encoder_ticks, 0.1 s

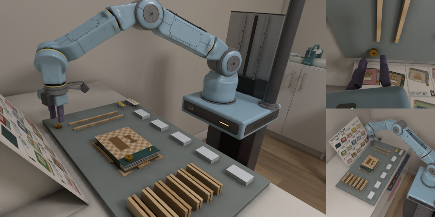R joints 16 60 7 60 -26 70 -45, 714 -144 58, 0 0 -100, -29 96 0, 32. Torso joints 504. Base. Camera 902 559 410, -61 -67 -41, -76 65 6
2225,2736,2127,2736,1751,2843,1539,32,504,0,0,2048

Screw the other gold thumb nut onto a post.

2225,2738,2126,2739,1749,2833,1535,32,504,0,0,2048
